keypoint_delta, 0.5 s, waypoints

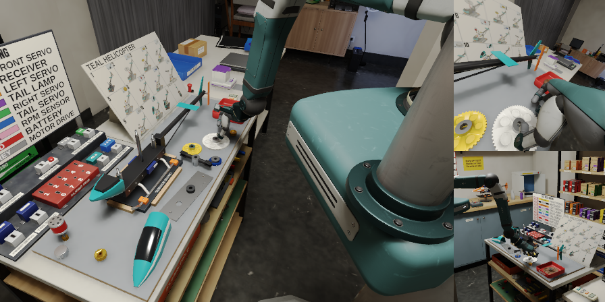R -7 557 800, -40 92 -1, -4 -1 100, 30, tips 16 16 107, 16 78 108, 7 44 74. Base. Camera 604, 3 63 78, 100 -5 0

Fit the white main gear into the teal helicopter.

R493510486500500493499500502t500500500i500501500m500500500 B500500500
